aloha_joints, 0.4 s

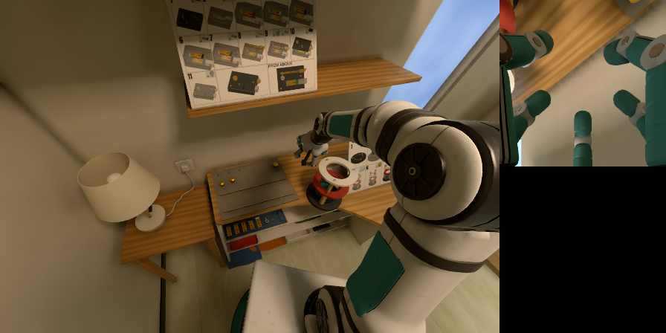R joints -7 12 113 0 30 -9, 632 67 256, 44 5 -90, 86 27 43, 69, tips 0 -51 147, 39 -13 147, 22 31 147, -22 31 147, -38 -12 147. Torso joints 674. Camera 18 203 817, 64 13 -75, 20 -98 0
[-0.116, 0.202, 1.967, -0.003, 0.517, -0.163, 0.44, 0.000, -0.051, 0.147, 0.039, -0.013, 0.147, 0.022, 0.031, 0.147, -0.022, 0.031, 0.147, -0.038, -0.012, 0.147, 0.674]

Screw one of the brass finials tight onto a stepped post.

[-0.172, 0.288, 1.955, 0.013, 0.436, -0.638, 0.33, 0.000, -0.036, 0.147, 0.032, -0.011, 0.147, 0.020, 0.028, 0.147, -0.020, 0.027, 0.147, -0.031, -0.011, 0.147, 0.674]
